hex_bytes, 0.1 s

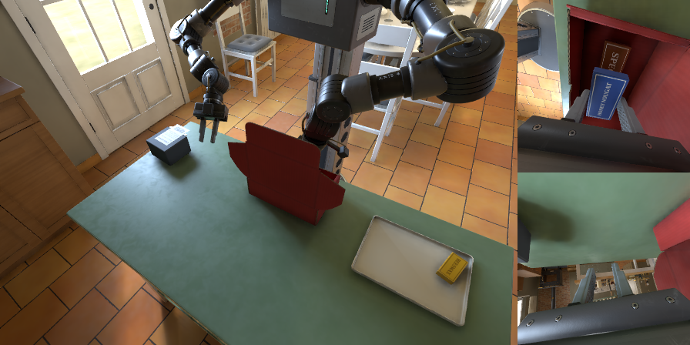R -212 579 739, -16 60 -78, 98 3 -18, 30. L 94 598 592, -21 97 15, -55 1 -83, 49. Camera 1509, -4 71 70, 100 6 0

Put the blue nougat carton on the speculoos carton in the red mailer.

800800800800800800B9582C8208C5800800800960
